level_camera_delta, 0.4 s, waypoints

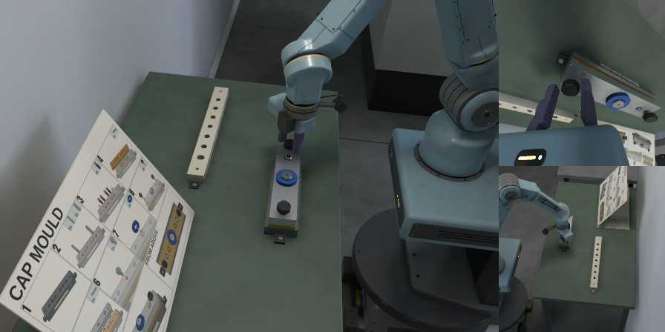R 128 653 811, 0 100 0, 58 0 -82, 36. Camera 724, 3 66 75, 100 -5 0

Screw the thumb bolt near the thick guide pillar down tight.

R507500512500398500500
